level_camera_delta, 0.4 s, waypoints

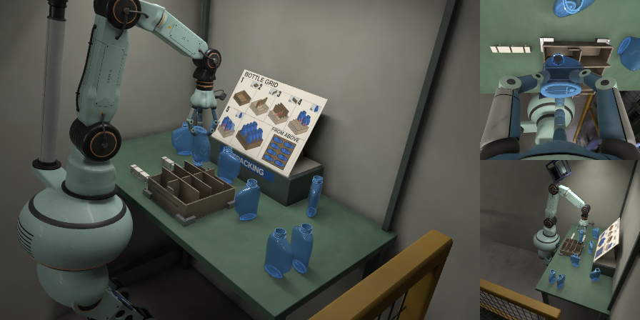R -76 582 1437, 0 100 -7, 24 -7 -97, 38, tips 0 -27 146, 22 13 146, -25 14 147. Base. Camera 805, 4 43 90, 99 -10 0

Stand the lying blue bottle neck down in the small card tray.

R499557499500500500485t500504498i494499498m510493496 B500501500
